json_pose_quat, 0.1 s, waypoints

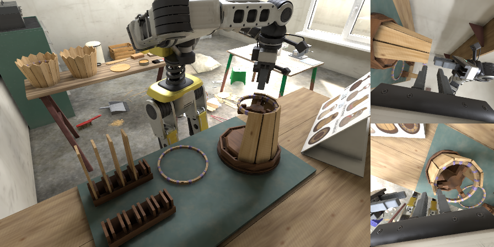R 430 -51 253, -1 3 -100, 40 -92 -4, 24. L 393 37 233, 40 -92 0, 0 0 100, 26. Base. Camera 702 -682 568, -57 57 -59, 72 70 -1
{"right": {"position": [0.430, -0.051, 0.253], "rotation": [0.018, -0.979, -0.202, 0.004], "gripper": 0.024}, "left": {"position": [0.393, 0.037, 0.233], "rotation": [0.693, 0.692, 0.144, 0.144], "gripper": 0.026}, "base": [0.000, 0.000, 0.000]}

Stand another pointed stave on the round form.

{"right": {"position": [0.427, -0.061, 0.253]}, "left": {"position": [0.393, 0.037, 0.234], "rotation": [0.693, 0.691, 0.146, 0.142]}}
